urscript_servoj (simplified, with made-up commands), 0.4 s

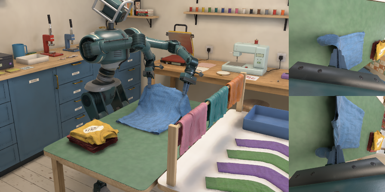R joints 104 -17 -116 99 -86 93 90, 321 29 931, 29 -48 -83, 29 -78 56, 3. L joints 83 22 -94 64 110 -61 -165, 578 36 931, 2 -49 -87, -36 -82 45, 2. Torso joints 421. Base. Camera 1333 -1582 1534, -52 79 -33, 84 55 0
right: servoj([1.8073, -0.3025, -2.0236, 1.7304, -1.5009, 1.6179, 1.5693])
right: rq_move(249)
left: servoj([1.4525, 0.3800, -1.6434, 1.1252, 1.9175, -1.0726, -2.8837])
left: rq_move(250)
set_torso([0.421])
set_base([0.000, 0.000, 0.0000])

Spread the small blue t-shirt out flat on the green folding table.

right: servoj([1.7650, -0.3563, -2.0271, 1.6545, -1.5185, 1.6447, 1.5630])
right: rq_move(254)
left: servoj([1.4305, 0.4190, -1.6358, 1.1346, 1.9217, -1.0677, -2.9218])
left: rq_move(254)
set_base([0.000, 0.000, 0.0001])
